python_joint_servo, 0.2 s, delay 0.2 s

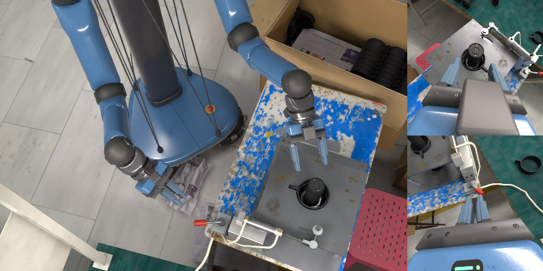R joints 11 19 105 28 -87 147, 647 -222 932, 61 35 -71, 50 -87 0, 12. L joints -3 33 87 11 -73 -13, 759 136 965, 71 -22 -67, -31 -95 -1, 66. Torso joints 610. Camera 1080 -265 2092, -43 15 -89, 49 86 -9
right.servo_j([0.196, 0.335, 1.825, 0.486, -1.522, 2.560])
right.gripper.move(0.012)
left.servo_j([-0.058, 0.572, 1.516, 0.192, -1.269, -0.234])
left.gripper.move(0.066)
torso.move(0.610)

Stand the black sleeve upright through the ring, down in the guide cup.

left.servo_j([-0.047, 0.558, 1.655, 0.196, -1.395, -0.219])
